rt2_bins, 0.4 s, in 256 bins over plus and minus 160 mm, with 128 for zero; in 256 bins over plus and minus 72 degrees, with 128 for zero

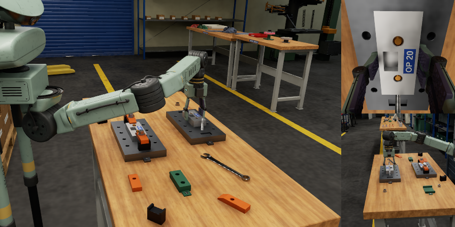R 782 215 57, 0 0 -100, 98 20 0, 56. Base. Camera 498 -1016 540, 14 93 -35, 99 -13 3

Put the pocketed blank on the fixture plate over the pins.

0 128 128 123 128 128 128 157 128 128 128
